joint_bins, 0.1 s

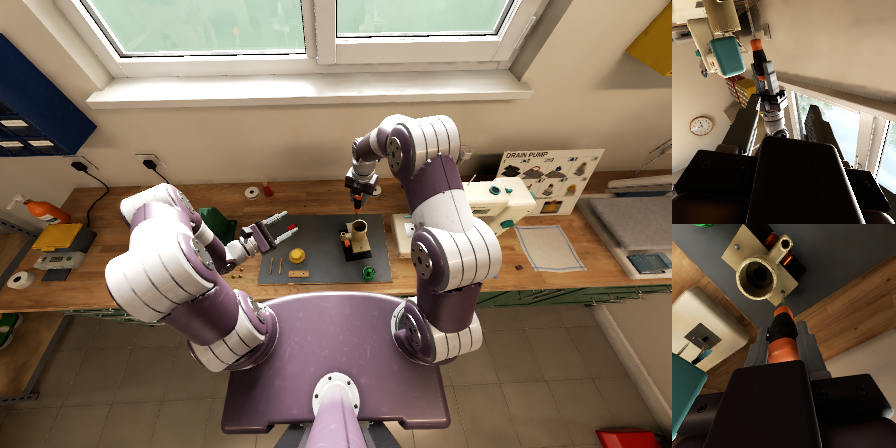R joints -13 30 26 81 0 42 -143, 493 -91 252, 1 0 -100, 42 91 1, 30. L joints 34 23 72 88 -87 -86 157, 394 145 263, 60 -80 -7, 76 54 35, 54. Torso joints 888. Base. Camera 10 0 889, 52 -1 -86, -2 -100 0

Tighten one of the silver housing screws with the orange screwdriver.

128 127 128 129 128 127 166 1 128 128 128 128 128 128 128 147 128 128 128 128
